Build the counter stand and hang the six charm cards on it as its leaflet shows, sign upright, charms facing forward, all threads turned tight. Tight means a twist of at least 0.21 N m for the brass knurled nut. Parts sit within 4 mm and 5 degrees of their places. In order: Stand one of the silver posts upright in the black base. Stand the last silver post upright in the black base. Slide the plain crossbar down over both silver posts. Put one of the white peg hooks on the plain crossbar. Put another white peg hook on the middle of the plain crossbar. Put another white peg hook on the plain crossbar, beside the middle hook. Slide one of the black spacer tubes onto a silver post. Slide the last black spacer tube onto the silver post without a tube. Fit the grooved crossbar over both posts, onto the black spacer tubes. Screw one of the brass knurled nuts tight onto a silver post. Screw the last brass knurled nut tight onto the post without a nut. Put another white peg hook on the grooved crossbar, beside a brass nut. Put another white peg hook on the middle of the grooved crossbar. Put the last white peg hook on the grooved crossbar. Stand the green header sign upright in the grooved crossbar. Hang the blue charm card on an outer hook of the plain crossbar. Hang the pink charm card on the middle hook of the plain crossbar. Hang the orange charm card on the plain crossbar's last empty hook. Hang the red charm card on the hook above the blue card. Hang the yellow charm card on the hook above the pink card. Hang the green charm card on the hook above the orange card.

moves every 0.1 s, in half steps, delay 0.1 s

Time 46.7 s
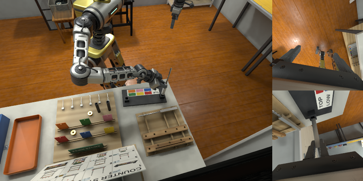C555 R551686392574567509488499599015e443634368 L576661515500600500459500409110e546623578

R500500500
hold
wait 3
R500502500
R499506501
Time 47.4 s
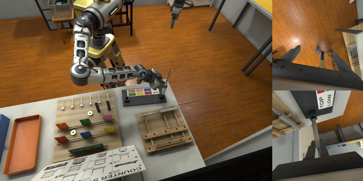C555 R551686392574567509488500599015e443634368 L576661515500600500459500409110e546623578

R497510500
R497512500
R499512499
R500510500
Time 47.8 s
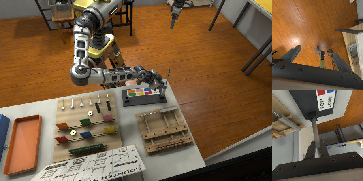C555 R551688392574567509488500599015e443634368 L576661515500600500459500409110e546623578

R501510501
R500510500
R500510500
R500512500
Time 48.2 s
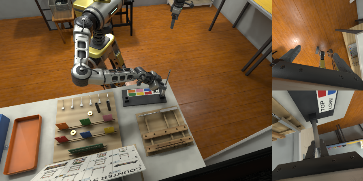C555 R551690392574567509488500599015e443635368 L576661515500600500459500409110e546623578

R500512500
R500510500
R500510500
R500510500
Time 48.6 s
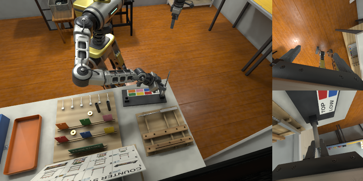C555 R551693392574567509488500599015e444636368 L576661515500600500459500409110e546623578

R500512500
R499510501e503498500
hold
hold
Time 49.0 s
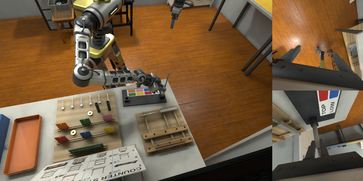C555 R551694392574566509488500599015e444637368 L576661515500600500459500409110e546623578

R500500500500500500500
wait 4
R500500500500500500521
hold
hold
